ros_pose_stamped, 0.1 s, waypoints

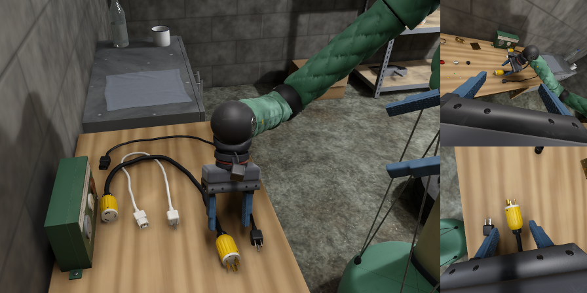R 781 -3 894, 18 33 -93, 98 -10 16, 64. L 603 181 1173, 59 -63 -50, -60 -76 24, 110. Camera 1011 503 1479, -31 -75 -58, -92 39 0
right_pose: {position: {x: 0.7810, y: -0.0027, z: 0.8936}, orientation: {x: -0.718, y: -0.669, z: -0.183, w: 0.061}}
right_gripper: {position: 0.0638}
left_pose: {position: {x: 0.6030, y: 0.1808, z: 1.1725}, orientation: {x: 0.835, y: -0.226, z: 0.427, w: 0.262}}
left_gripper: {position: 0.1100}

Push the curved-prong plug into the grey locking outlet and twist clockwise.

right_pose: {position: {x: 0.7820, y: -0.0015, z: 0.8920}, orientation: {x: -0.717, y: -0.668, z: -0.186, w: 0.063}}
right_gripper: {position: 0.0608}
left_pose: {position: {x: 0.6032, y: 0.1808, z: 1.1724}, orientation: {x: 0.835, y: -0.227, z: 0.427, w: 0.262}}
